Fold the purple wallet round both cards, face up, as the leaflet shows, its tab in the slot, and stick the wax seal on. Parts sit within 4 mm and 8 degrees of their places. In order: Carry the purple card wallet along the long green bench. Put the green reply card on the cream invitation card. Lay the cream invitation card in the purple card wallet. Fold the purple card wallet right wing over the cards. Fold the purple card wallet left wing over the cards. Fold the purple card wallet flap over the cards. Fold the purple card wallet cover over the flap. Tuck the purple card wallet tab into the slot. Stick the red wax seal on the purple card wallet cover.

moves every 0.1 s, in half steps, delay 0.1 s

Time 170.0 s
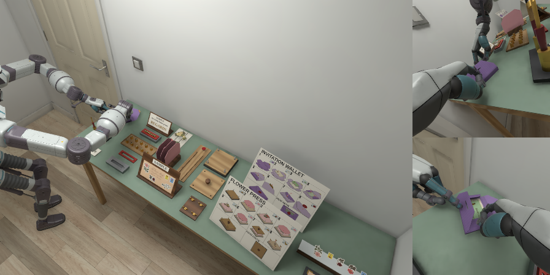C547 R365857620468594488523519595000t544596617i540636650m507550581e343790493 L325860642529596501404529497000t544404617i540362650m508450580e195802713

L511496517e501490503
Ri499498500 L509500518
L504510518i500499500
L503518515
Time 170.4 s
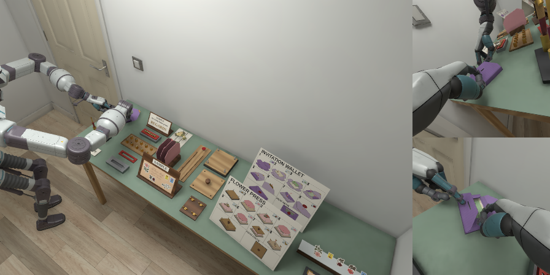C547 R365857620468594488523519595000t544596617i540636650m507550581e343790493 L327859646529596501404529497000t544404617i540363649m508450580e195800714

L503520511i500501500
L502518505i500501500
Rt500500501i499498501 L501516503
R498506499497500501500 Li499504501
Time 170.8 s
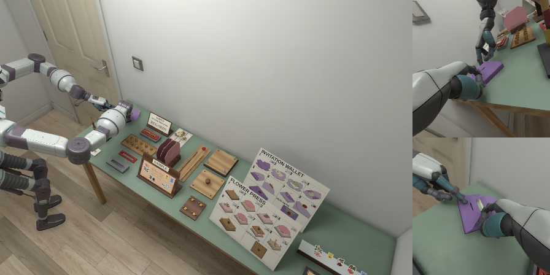C547 R365857620468594488523520595000t544596617i540636649m507550581e343790493 L327862648530595501405530497000t545404617i541361648m508450580e194801714

L502512501i499505502
Rt501499500 L502510501i499506502
Rt502499500
R499506502
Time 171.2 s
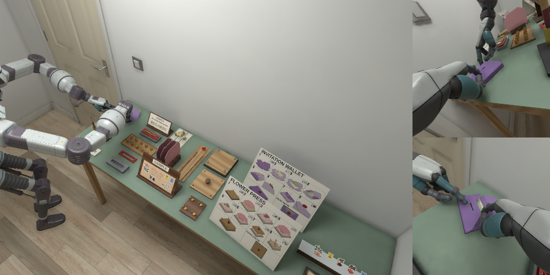C547 R365857620468594489523519595000t543596617i541636649m507550581e343790493 L327863648531595500405531497000t544404617i541360648m508450580e193802713

Li499506503
Rt502499500i498497502 L500504500500500504500i499507503
Ri497497502 L500500500499500502500i498508503
L502500501i498509503
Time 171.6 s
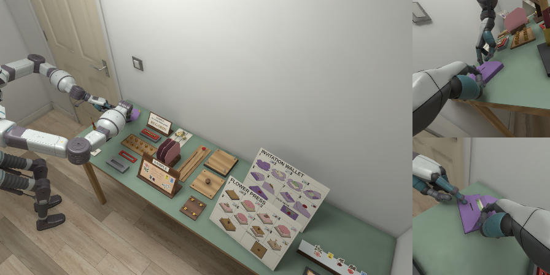C547 R365857620468594489523519595000t544595617i541636650m507550581e343790493 L327863648531595500405531497000t544404617i541361648m508450580e193802713

Ri497499501 L502502501501500503500
Rt501501499i498500500
Ri498498500
Ri498497500
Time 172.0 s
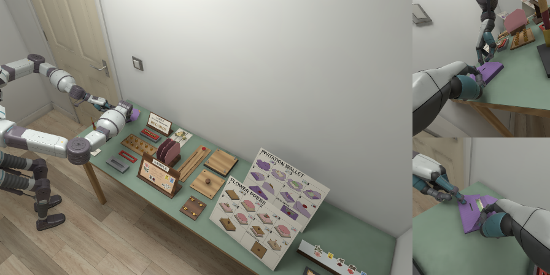C547 R365857620468594489523519595000t545595618i540636650m507550581e343790493 L328862648532595500405532498000t544404617i540365650m508450580e192802713

R500506500497500505500t501501499i498499500
R503508499498500512500i498498501 Li499504502
R504508500501500516500t501502499i498498501
R504510500501500519500 L499506502
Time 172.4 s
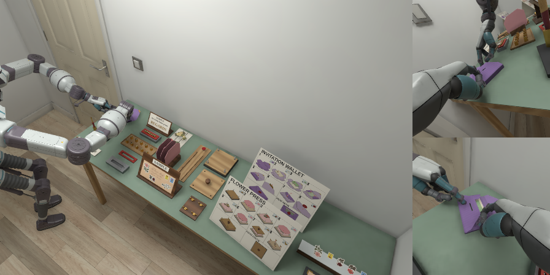C547 R365857620464593490522519596000t545595617i540637649m507550581e343791494 L328862648532595500405532498000t544404617i540366650m508450580e192802713

R505510498500500518500t499500500 L500504500i499501501
R505510498499500515500 L500504500
R504510497499500511500 L502504501501498503500i500501500
R501508498i499498500 L501504503i500501500
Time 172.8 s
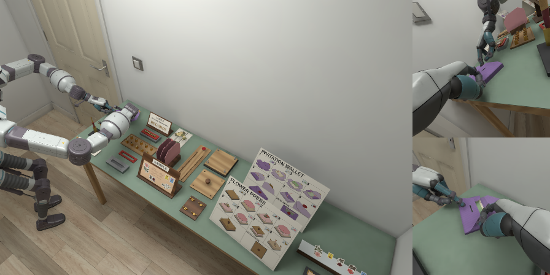C547 R365857620453588492520519596000t545596617i539636650m507550581e342795496 L327863648531595500405531497000t544404617i539367651m508450580e193802713

L500504500i500501500
L500506500499498502500i500499500
Ri499498501 Li500499499
Ri499497501 Li500499499
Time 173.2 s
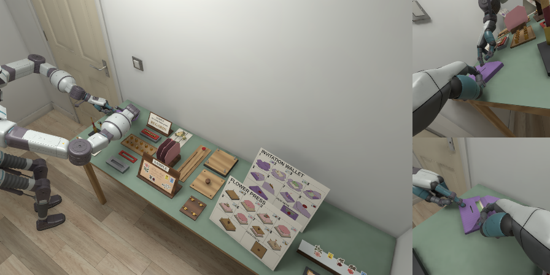C547 R365858620451587493519519596000t545596617i540636649m507550581e342796496 L327864648530595501405530496000t544404617i540366651m508450580e193802713

hold
Ri499497501
Ri499497502
Ri499496502 Li500499500
